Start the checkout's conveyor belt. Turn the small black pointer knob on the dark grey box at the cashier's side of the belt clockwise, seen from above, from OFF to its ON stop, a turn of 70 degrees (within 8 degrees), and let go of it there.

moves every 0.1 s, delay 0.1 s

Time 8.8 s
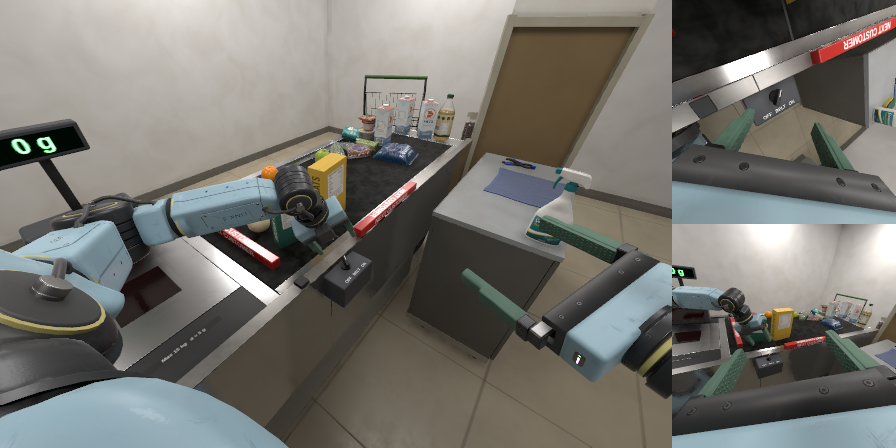C536 R551555312461509592585464540110e582609215 L501611377535587535587456522080e412567330

hold
hold
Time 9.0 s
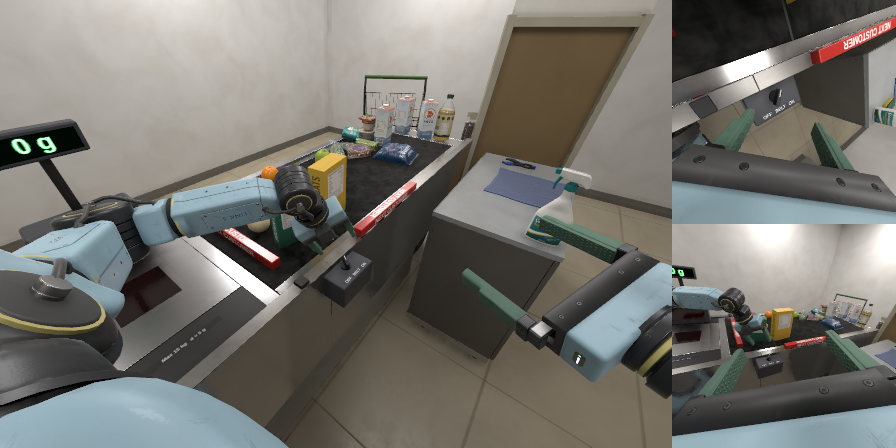C536 R551555312461509592585464540110e582609215 L501611377535587535587456522080e412567330

done
